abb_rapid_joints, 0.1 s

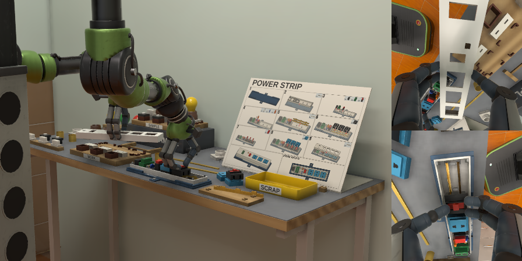R joints -8 -6 88 -24 -49 -141, 479 -200 38, 0 0 -100, -94 35 0, 23, tips 0 -20 128, 12 21 131, -12 21 130. L joints -23 11 81 -24 -59 -141, 565 52 107, -1 0 -100, 99 16 -1, 51, tips 0 33 145, 12 -35 146, -12 -35 146. Torso joints 779. Base. Camera -957 -877 444, 90 40 -18, 40 -92 0
T_ROB_R: MoveAbsJ [-8.0,-5.7,88.3,-24.1,-49.0,-141.1], vmax, fine, tool0;
T_ROB_R: g_MoveTo 23.4;
T_ROB_R: Set_thumb [0.0,-19.9,128.2];
T_ROB_R: Set_index [11.5,20.5,130.5];
T_ROB_R: Set_middle [-11.5,20.6,130.5];
T_ROB_L: MoveAbsJ [-23.5,11.0,80.7,-23.8,-59.0,-140.7], vmax, fine, tool0;
T_ROB_L: g_MoveTo 51.2;
T_ROB_L: Set_thumb [0.0,33.0,144.7];
T_ROB_L: Set_index [11.5,-35.2,146.2];
T_ROB_L: Set_middle [-11.5,-35.4,146.3];
Set_torso [778.7];
Set_base [0.0,0.0,0.0];

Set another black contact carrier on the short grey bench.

T_ROB_R: MoveAbsJ [-6.1,-4.8,88.9,-25.2,-50.8,-139.1], vmax, fine, tool0;
T_ROB_R: g_MoveTo 8.9;
T_ROB_R: Set_thumb [0.0,-15.7,126.2];
T_ROB_R: Set_index [11.5,17.2,129.1];
T_ROB_R: Set_middle [-11.5,16.3,128.8];
T_ROB_L: MoveAbsJ [-23.5,11.0,80.6,-23.8,-59.0,-140.7], vmax, fine, tool0;
T_ROB_L: g_MoveTo 36.6;
T_ROB_L: Set_thumb [0.0,0.7,133.6];
T_ROB_L: Set_index [11.5,-4.6,136.4];
T_ROB_L: Set_middle [-11.5,-5.7,137.4];
